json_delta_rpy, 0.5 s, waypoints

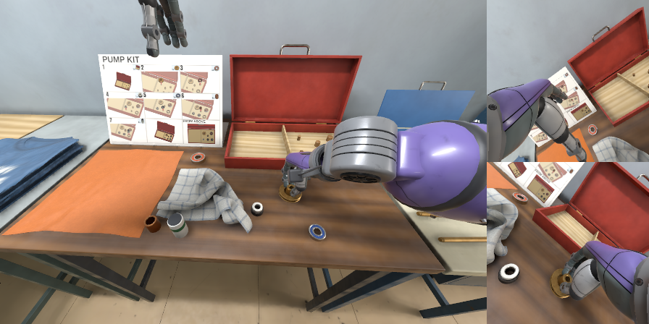R 484 -105 830, -1 0 -100, 98 18 -1, 14, tips 16 34 123, 23 63 125, 6 63 125, -10 41 57. L 545 148 1123, 0 0 -100, -100 0 0, 96, tips 15 12 123, 21 -106 124, 4 -106 125, -13 -107 122. Base. Head 3 41. Camera 212 4 1153, 75 4 -66, 5 -100 0

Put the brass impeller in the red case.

{"right": {"position": {"x": 41.2, "y": -11.6, "z": 80.0}, "rotation": {"roll": 0.0, "pitch": -0.1, "yaw": 0.0}, "grip": 0.00, "thumb": {"thumb_x": 1.2, "thumb_y": 19.7, "thumb_z": -7.6}, "index": {"index_x": -1.4, "index_y": -11.5, "index_z": -4.1}, "middle": {"middle_x": 0.0, "middle_y": -9.0, "middle_z": -4.0}, "ring": {"ring_x": 0.0, "ring_y": 1.0, "ring_z": -1.0}}, "left": {"position": {"x": -0.2, "y": 0.2, "z": -0.2}}, "base": {"forward": 0.3, "left": -0.4, "turn_left": 0.0}}
